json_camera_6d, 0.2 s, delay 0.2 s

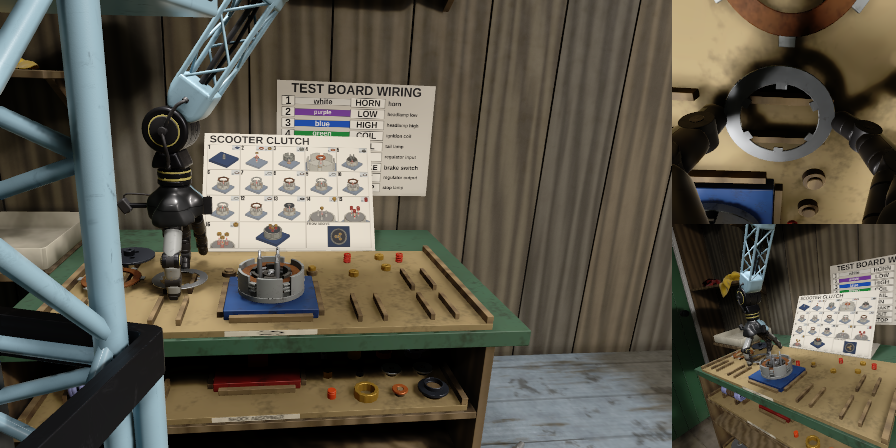R -302 95 959, -4 96 29, -13 -30 95, 98, tips 0 -66 175, 30 116 164, 0 55 178, -30 116 163. Camera 405, 4 -96 -28
{"arm": {"position": [-0.302, 0.095, 0.959], "rotation": [-0.990, 0.000, -0.140, -0.134, -0.296, 0.946], "gripper": 0.098, "thumb": [0.000, -0.066, 0.175], "index": [0.030, 0.116, 0.164], "middle": [0.000, 0.055, 0.178], "ring": [-0.030, 0.116, 0.163]}}

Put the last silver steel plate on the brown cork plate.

{"arm": {"position": [-0.277, 0.060, 0.941], "rotation": [-0.991, 0.000, -0.136, -0.130, -0.298, 0.946], "gripper": 0.083, "thumb": [0.000, -0.059, 0.176], "index": [0.030, 0.103, 0.172], "middle": [0.000, 0.047, 0.178], "ring": [-0.030, 0.104, 0.172]}}
